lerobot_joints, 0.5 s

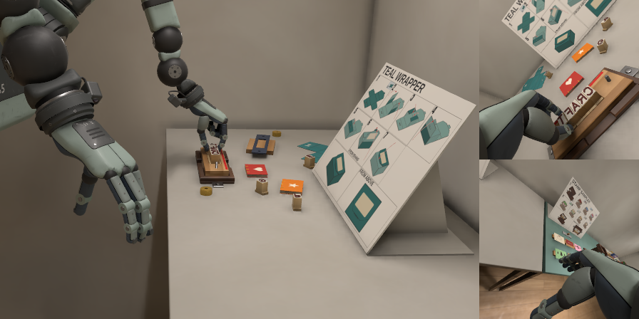R joints 149 65 40 115 69 10 -28, 483 -379 175, 0 0 -100, 94 -34 0, 81, tips 13 -10 103, 18 89 104, 3 90 105, -11 90 102. L joints 144 25 -14 130 2 28 -11, 434 342 45, 1 -4 -100, -95 -32 0, 7, tips 13 -25 104, 13 -53 105, 6 -38 53, -9 -36 47. Torso joints 673. Base. Camera 738 -972 461, -17 93 -31, 98 19 4
{"right_j1.pos": 149.3, "right_j2.pos": 64.5, "right_j3.pos": 40.1, "right_j4.pos": 114.6, "right_j5.pos": 68.9, "right_j6.pos": 10.2, "right_j7.pos": -27.6, "right_grip.pos": 100, "right_thumb_x.pos": 12.5, "right_thumb_y.pos": -10.3, "right_thumb_z.pos": 103.3, "right_index_x.pos": 17.8, "right_index_y.pos": 89.0, "right_index_z.pos": 104.3, "right_middle_x.pos": 3.3, "right_middle_y.pos": 89.6, "right_middle_z.pos": 105.3, "right_ring_x.pos": -10.6, "right_ring_y.pos": 89.9, "right_ring_z.pos": 102.2, "left_j1.pos": 144.3, "left_j2.pos": 25.1, "left_j3.pos": -14.4, "left_j4.pos": 130.2, "left_j5.pos": 2.0, "left_j6.pos": 28.0, "left_j7.pos": -10.5, "left_grip.pos": 9, "left_thumb_x.pos": 13.0, "left_thumb_y.pos": -25.5, "left_thumb_z.pos": 104.3, "left_index_x.pos": 12.8, "left_index_y.pos": -52.6, "left_index_z.pos": 105.3, "left_middle_x.pos": 5.7, "left_middle_y.pos": -37.9, "left_middle_z.pos": 53.0, "left_ring_x.pos": -8.5, "left_ring_y.pos": -35.6, "left_ring_z.pos": 46.5, "t1.pos": 673.1, "forward.pos": 0.0, "left.pos": 0.0, "turn_left.pos": 0.0}

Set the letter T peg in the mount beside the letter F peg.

{"right_j1.pos": 149.2, "right_j2.pos": 64.4, "right_j3.pos": 40.1, "right_j4.pos": 114.6, "right_j5.pos": 68.9, "right_j6.pos": 10.2, "right_j7.pos": -27.6, "right_grip.pos": 100, "right_thumb_x.pos": 12.5, "right_thumb_y.pos": -10.3, "right_thumb_z.pos": 103.3, "right_index_x.pos": 17.8, "right_index_y.pos": 89.0, "right_index_z.pos": 104.3, "right_middle_x.pos": 3.3, "right_middle_y.pos": 89.6, "right_middle_z.pos": 105.3, "right_ring_x.pos": -10.6, "right_ring_y.pos": 89.9, "right_ring_z.pos": 102.2, "left_j1.pos": 142.9, "left_j2.pos": 22.0, "left_j3.pos": -12.7, "left_j4.pos": 130.2, "left_j5.pos": 5.2, "left_j6.pos": 28.5, "left_j7.pos": -7.3, "left_grip.pos": 2, "left_thumb_x.pos": 13.9, "left_thumb_y.pos": -25.5, "left_thumb_z.pos": 104.2, "left_index_x.pos": 12.8, "left_index_y.pos": -51.6, "left_index_z.pos": 105.3, "left_middle_x.pos": 5.7, "left_middle_y.pos": -37.4, "left_middle_z.pos": 53.6, "left_ring_x.pos": -8.5, "left_ring_y.pos": -35.2, "left_ring_z.pos": 46.8, "t1.pos": 673.0, "forward.pos": 0.0, "left.pos": 0.0, "turn_left.pos": 0.0}
